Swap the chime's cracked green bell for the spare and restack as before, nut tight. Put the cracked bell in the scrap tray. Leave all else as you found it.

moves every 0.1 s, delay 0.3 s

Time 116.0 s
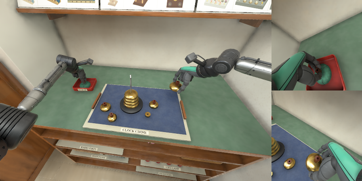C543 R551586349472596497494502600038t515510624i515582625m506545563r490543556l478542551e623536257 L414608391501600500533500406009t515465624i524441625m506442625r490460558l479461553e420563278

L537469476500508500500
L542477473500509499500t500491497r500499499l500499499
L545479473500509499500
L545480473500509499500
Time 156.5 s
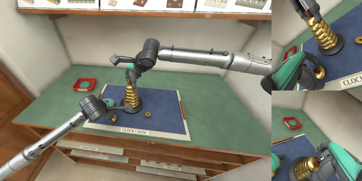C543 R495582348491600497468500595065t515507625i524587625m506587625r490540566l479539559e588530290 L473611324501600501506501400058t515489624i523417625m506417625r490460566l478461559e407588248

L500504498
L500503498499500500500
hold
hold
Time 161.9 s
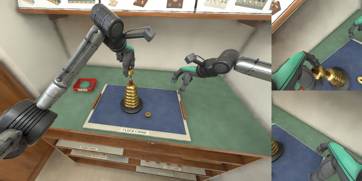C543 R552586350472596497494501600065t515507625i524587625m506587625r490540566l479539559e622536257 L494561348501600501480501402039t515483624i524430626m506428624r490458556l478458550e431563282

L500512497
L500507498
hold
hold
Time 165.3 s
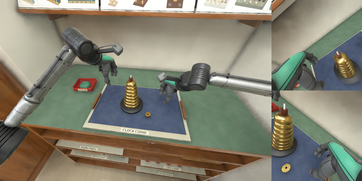C543 R533595337488599498495501600041t515518625i524574625m506574625r490540566l479539559e616537267 L470573349509600501487502401059t515490624i524416626m506416625r490460566l479461559e411571270

R488506490i500501500 L454516491499492491500
R496503495500500499500r500501500 L466512493499494493500
R501501498 L482507495
L493503497
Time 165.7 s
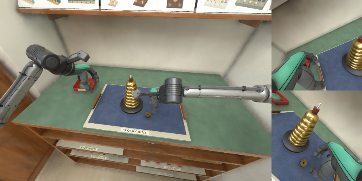C543 R521601328500600499494501600038t515520625i524573625m506573625r490540566l479539559e606538278 L449581345524597501501501400059t515490624i524416626m506416625r490460566l479461559e398576253

hold
hold
R494511499
R489522499
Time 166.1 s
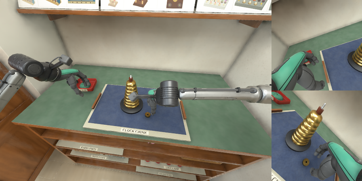C543 R520602327501600499494501600039t515520625i524574625m506573625r490540566l479539559e604539279 L440584344530595501506500400059t515490624i524416626m506416625r490460566l479461559e394576246

R490530499
R496529499
R500523498e492509505
R500514498 Le504499510
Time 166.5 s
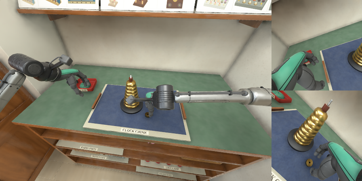C543 R517608327501600499494501600039t515520625i524574625m506573625r490540566l479539559e602541281 L440584344530595501506500400059t515490624i524416626m506416625r490460566l479461559e394576246

R500506499
hold
hold
Rt500504500i500498500m500498500
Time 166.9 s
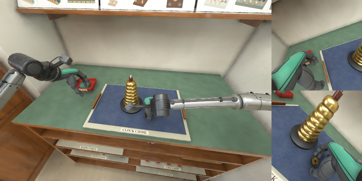C543 R517615327501600499494501600039t515520625i524574625m506573625r490540566l479539559e600544282 L440583343530595501506500400059t515490624i524416626m506416625r490460566l479461559e393576246

Rt500509500i500492500m500492500
Rt500513500i500488500m500488500
Rt500507499i500494500m500495500
Rt501507498i500498499m500498499r500500499
Rt501512496i499497498m500497498r500500497l500500498
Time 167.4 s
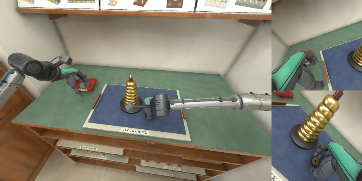C543 R517615327501600499494501600031t515523625i524569625m506569625r490540566l479539559e600544282 L440583343530595501506500400059t515490624i524416626m506416625r490460566l479461559e393575246

Rt502515496i499494498m500494498l501500497
Rt501511498m500495499r500500497
Rt501507499i499494499m500496499r500500497l501501497
Rr500500497
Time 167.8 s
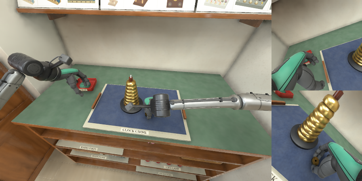C543 R517615327501600499494501600021t515530624i524566625m506565625r490540564l479539558e600544282 L440584343530595501506499400059t515490624i524416626m506416625r490460566l479461559e393575246

Rr500500497l500500498
Rt501508498i499495499r500500497l500500498
R500496498
R500488498r500501497l500501498
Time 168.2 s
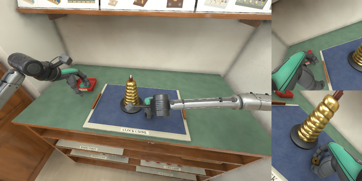C543 R517615327501600499494501600021t515529624i524566625m506565625r490540561l479540555e600544282 L440583343530595501506500400059t515490624i524416626m506416625r490460566l479461559e393575246

R500476499
R500464498
R499460499500497500500r500501499l500501499e500483501
R498465500500493500500e501484500
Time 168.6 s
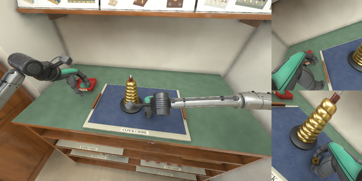C543 R517612327501600499494501600021t515529624i523566625m506565625r490541558l479540553e600543282 L440583343530595501506499400059t515490624i524416626m506416625r490460566l479461559e393575246

R497469501500489500500r499501499l500501499e502486499
R497470502500484500500r499501499
R497467503500481500500
R497466504499480500500r500501499
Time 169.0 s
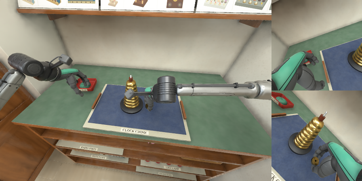C543 R516598328501600499488501599021t515529624i523566625m506565625r490542557l478541552e602537281 L440584344530595501506500400059t515490624i524416626m506416625r490460566l479461559e393575246

R496466504499480500500
R495467504500480500500
R494469505500481500500
R493471508499481500500e491492507
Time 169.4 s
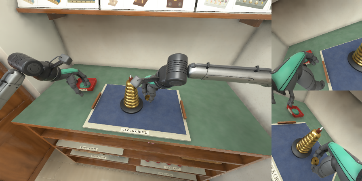C543 R515584330501600499463502593021t515529624i523566625m506565625r490543556l478542551e606532278 L440583343530595501506500400059t515490624i524416626m506416625r490460566l479461559e393575246

R491475510499480500500e486493511
R489477512500480501500e484496513
R488481513500480501500t500510497i500494498m499495498
R487484514500480501500t500512497i499493498
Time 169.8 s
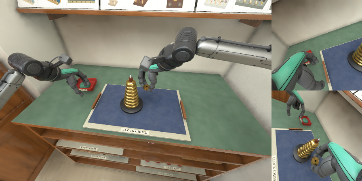C543 R512572333502600498439502580021t515529624i523566625m506565625r490543556l478542551e606528277 L440584343530595501506500400059t515490624i524416626m506416625r490460566l479461559e393575246

R486487515500480500500
R485490517500481500500t502513496i499492498m500494497
R483492519500481500500
R482495521500480500500m500494498
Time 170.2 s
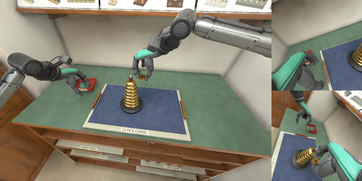C543 R507564339501600499420502559020t514529624i524565625m506564625r490543556l478542551e601526281 L440583343530595501506500400059t515490624i524416626m506416625r490460566l479461559e393575246

R483498519500482500500
R486499515500486500500
R490500509500491500500
hold
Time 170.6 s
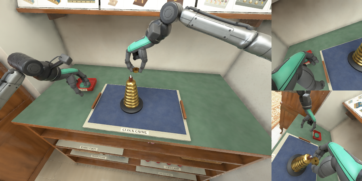C543 R500561348502600498407502536020t514529624i524565625m506564624r490543556l478542551e591527288 L440583343530595501506500400059t515490624i524416626m506416625r490460566l479461559e393575246

R500500499501499501500
Rt501508498i499494499m500496499
R501500498
hold
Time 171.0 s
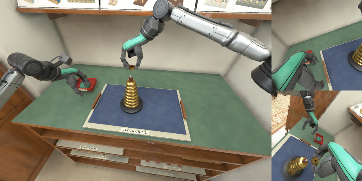C543 R497561352502600498403502525020t514530624i524565625m506564625r490543556l478542551e583528291 L440583343530595501506500400059t515490624i524416626m506416625r490460566l479461559e393575246

Rt501509498
R499500493
R497501485e495499502
R496503482
R497507487
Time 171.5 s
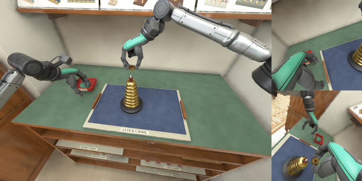C543 R497561352501600499403501525020t514529624i524565625m506564625r490543556l478542551e583528291 L440583343530595501506500400059t515490624i524416626m506416625r490460566l479461559e393575246

R499511493
R500512497
R500509498
hold
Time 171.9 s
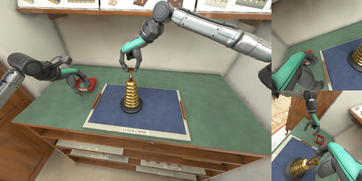C543 R495562347501600499403501525020t514529624i524565625m506564625r490543556l478542551e585528290 L440583343530595501506500400059t515490624i524416626m506416625r490460566l479461559e393575246

hold
hold
hold
R500504498
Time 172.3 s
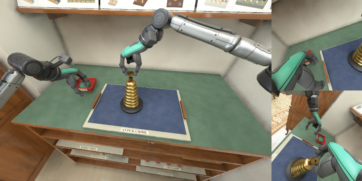C543 R495566347501600499403501525020t514529624i524565625m506564625r490543556l478542551e586529290 L440583343530595501506499400059t515490624i524416626m506416625r490460566l479461559e393575246

R500508498
R501507498
hold
hold
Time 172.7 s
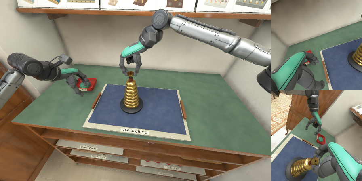C543 R495566347501600499403501525020t514529624i524565625m506564625r490543556l478542551e586529290 L440583343530595501506500400059t515490624i524416626m506416625r490460566l479461559e393575246

R500501498500503499500t502511497i499494498
R500501498500519499500t502513497i499493498m500496498
R500501498501537499500
R500501498501548500500
R500500498501550500500t503515496m500495498
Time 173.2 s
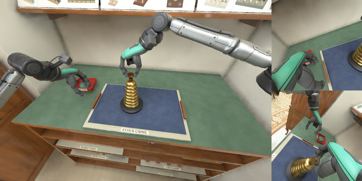C543 R495567347501600499404501526020t514528624i524565625m506563625r490543556l478542551e586530290 L440583343530595501506500400059t515490624i524416626m506416625r490460566l479461559e393575246

R499500498501551500500t503516496i498492498m500494498
R499500498501551500500t503518495i498490497
R498500498500550500500
R498500498500550500500i498491497
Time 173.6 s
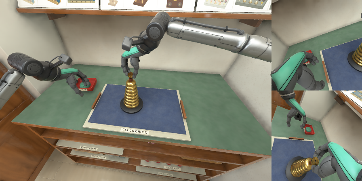C543 R495568347501600498434502575020t514529624i524564625m506563624r490543556l478542551e588524289 L440583343530595501506500400059t515490624i524416626m506416625r490460566l479461559e393575246

R499500498500551500500
R499500499500551500500t503514496i499493498m500495498
R499500499500551500500t501505499i500498499m500498499
R500501498500547500500t501500500i501501500m500501500
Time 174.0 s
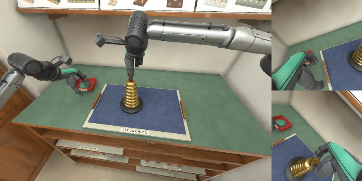C543 R495568346501600498497502600019t513529624i524564625m506563624r490543556l478542551e578519291 L440583343530595501506500400059t515490624i524416626m506416625r490460566l479461559e393575246

R500501498499531499500t501499500i500502500m500502500
R500501497499513499500t502499500i500503500m500502500
R500501497499503500500t502499500i500503500m500502500
Rt502496500i500505500m500504500r500499501l500499501
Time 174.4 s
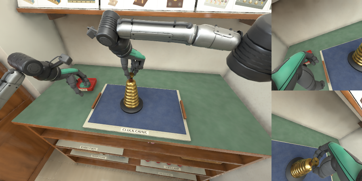C543 R495567347500600499561501579021t512527625i524564625m506563625r490543556l478542551e561519294 L440583343530595501506500400059t515490624i524416626m506416625r490460566l479461559e393575246

Rt502496499m500504500r500497503l501498503
Rt502498500r500498506l501498505e492500500
Rm500502501
R500501497500501500500r500500503
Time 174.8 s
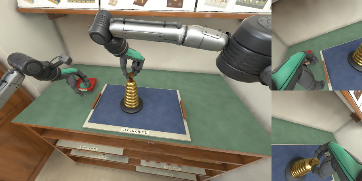C543 R495567346500600499570501571027t513525625i524567625m506566625r490543556l478541551e558519294 L440583343530595501506500400059t515490624i524416626m506416625r490460566l479461559e393575246

R501502496500489500500t500501500r500500502l500500502
R501502498500467501500r500500502
R501500499500448501500r500500502l500500502e542505497
R501500499500441501500r500500502l500500502
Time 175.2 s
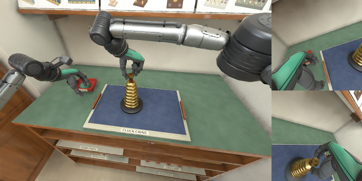C543 R495568347500600498571501571032t515522625i524570625m506570625r490540562l479539556e558518294 L440584344530595501506500400059t515490624i524416626m506416625r490460566l479461559e393575246

R501500498500439501500r500500502e544511492
R500501499500439501500r500500502
R500500499500440501500t500505500i500497501m500494500l501500501
R501501499500443501500
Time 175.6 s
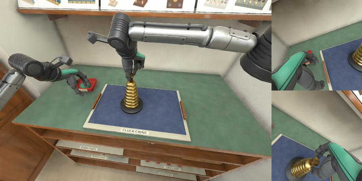C543 R495568346500600498519502598032t515523624i524570625m506570626r490540564l478539558e573519293 L440584344530595501506500400059t515490624i524416626m506416625r490460566l479461559e393575246

R501500500500445502500t500505500i500496500m500494499
R500501499500445502500t500505500i500494500m500496500
R500500499500454502500t500506499i500496499m500497499e484520509
R499501498500491501500t501512496i499494498m500495497r500500497l500500498
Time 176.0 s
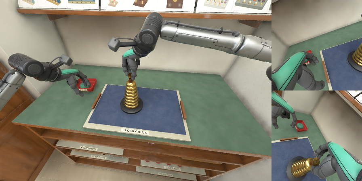C543 R495568346502600498441503580026t515526624i524568626m506566626r490540566l479539559e587525289 L440584344530595501506500400059t515490624i524416626m506416625r490460566l479461559e393575246

R500500498500529501500t502518494i498492497m500492496
R500499497500550500500r500500497l501500497e496482500
R500499497500554500500t503518495i499492498m500492498r500500497l501500497
R499499498501556499500m500492497r500500497
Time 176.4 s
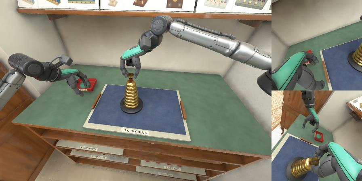C543 R495568347501600498408502540021t515528625i524565625m506563625r490540565l479539559e587530289 L440584343530595501506499400059t515490624i524416626m506416625r490460566l479461559e393575245

R499499498501559499500l500500498e462484512
R499499497501560499500r500500497l500500498
R499499497501560499500t503516495m499493497e445489513
R499499498500561499500t501507498i499497499m500497499r500500499
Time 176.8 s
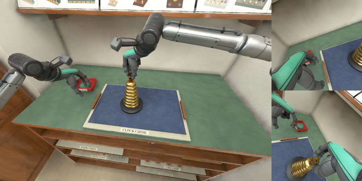C543 R495568346500600497457503590019t514529624i524565625m506563625r490540561l479539556e586522289 L440584343530595501506499400059t515490624i524416626m506416625r490460566l479461559e393575246

R499499497500560499500t500499500i500501500m501500500r500500502l500500501
R499499497500528499500t500499500m500501500r500500502
R499499498500482499500t501499500i500502500m500502500e508504500
R501500499500450500500t501498500i500502500m500501499
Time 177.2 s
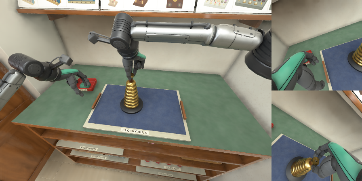C543 R495569346499600498537502593020t514528624i524564625m506563625r490540559l479539554e569517293 L440584344530595501506500400059t515490624i524416626m506416625r490460566l479461559e393575246

R501500498500441501500t501496500i500504500m500503499e546508493
R500500498500440501500t500496500i500503500
R500500499500440501500m500503500
R500502499500442501500t500499500r500500502l500500502
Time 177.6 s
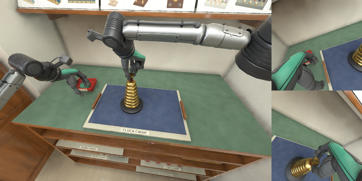C543 R495568346500600498532502595025t514526624i524567625m506566625r490540561l479539555e570517293 L440584343530595501506499400059t515490624i524416626m506416625r490460566l479461559e393575246

R501501500500445501500m500502501r500501503e513523499
R501501500500447502500t501505500i500495500m500496500r500500505l500500504
R501500499500447502500m500496500
R500501499499452502500m500495500
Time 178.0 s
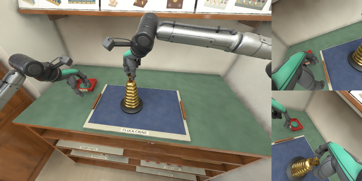C543 R495569346501600498453503588031t514523624i524570625m506569625r490540561l479539555e586523289 L440584344530595501506500400059t515490624i524416626m506416625r490460566l479461559e393576246

R499501498499469502500t500504500i500496500m500496500
Rt500503499i499498499m500499499
Rt500511497i499495498m500497498r500501498l500500498
R500500498500500500500t501518495i499493498m500494497r500500497l501500497
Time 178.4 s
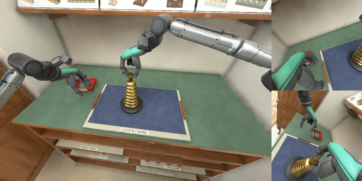C543 R495568347501600498406501535024t515527624i524566625m506566625r491540566l478539559e587530290 L440583343530595501506500400059t515490624i524416626m506416625r490460566l479461559e393575246

R500500498t501518495i499492498
Rm499493498r500500497l501501498
R500500498500513500500i499492498r500500497l501500498e495495502
R500500498500533499500l500500498
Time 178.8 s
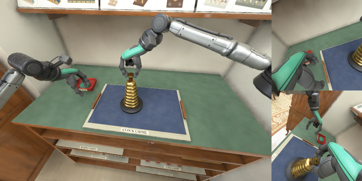C543 R495568347500600498403500525021t515528624i524565625m506564624r490540564l479539558e586532291 L440583343530595501506500400059t515490624i524416626m506416625r490460566l479461559e393575246

R500500498501547499500t501517495r499500497l500500498
R500500498501552499500t502517495i498492498l500500498
R499499498500553500500r500500497l500501498
R499500498500556500500e471482509
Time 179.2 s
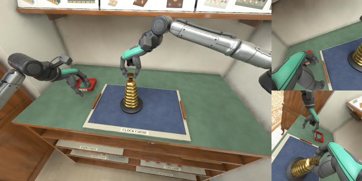C543 R495568347500600497410502543020t514528624i524564625m505563624r491540561l479540555e588529289 L440584343530595501506500400059t515490624i524416626m506416625r490460566l479461559e393575246

R499500498500558499500
R499499498500560498500t504517495r500501499l500501499e450486513
R499499498500561498500t503513496i499494498m500495498
R500499497500561499500t501504499i500498499m500498499e439498511
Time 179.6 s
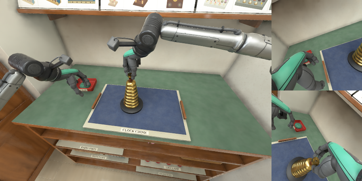C543 R495569346499600497462502592020t513529624i524564625m505563624r490540558l479540552e585521289 L440584343530595501506499400059t515490624i524416626m506416625r490460566l479461559e393575246

R500499497500553499500t500499500i500501500m500501500r500499501l500499501
R500499497500515499500t500499500i500502500
R500499498500472499500t500499500i500502500m500502500e518504499
R502500498500446500500t500498500i500502500m500502500
